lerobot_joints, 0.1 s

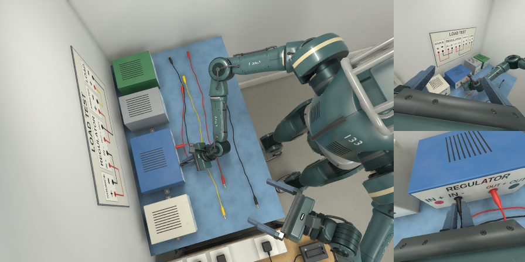R joints 67 31 -107 89 15 -64 -77, 570 -166 56, 72 -15 -68, -18 -98 2, 11. L joints 49 40 -14 134 -107 74 4, 426 100 495, 58 -75 -30, -81 -56 -18, 110. Torso joints 484. Base. Camera 560 69 1291, -7 -27 -96, -90 43 -5
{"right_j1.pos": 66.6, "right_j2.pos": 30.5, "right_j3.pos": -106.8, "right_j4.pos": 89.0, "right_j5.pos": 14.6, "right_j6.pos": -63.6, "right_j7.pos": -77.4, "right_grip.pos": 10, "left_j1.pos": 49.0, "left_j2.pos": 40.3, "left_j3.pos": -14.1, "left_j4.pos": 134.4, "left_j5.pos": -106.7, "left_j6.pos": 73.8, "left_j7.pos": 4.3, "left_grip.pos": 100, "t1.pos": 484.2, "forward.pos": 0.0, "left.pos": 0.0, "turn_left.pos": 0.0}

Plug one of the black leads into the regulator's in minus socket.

{"right_j1.pos": 66.3, "right_j2.pos": 30.6, "right_j3.pos": -107.0, "right_j4.pos": 89.2, "right_j5.pos": 13.5, "right_j6.pos": -64.0, "right_j7.pos": -76.7, "right_grip.pos": 20, "left_j1.pos": 48.9, "left_j2.pos": 40.3, "left_j3.pos": -14.1, "left_j4.pos": 134.4, "left_j5.pos": -106.7, "left_j6.pos": 73.7, "left_j7.pos": 4.2, "left_grip.pos": 100, "t1.pos": 484.3, "forward.pos": -0.1, "left.pos": 0.0, "turn_left.pos": 0.0}
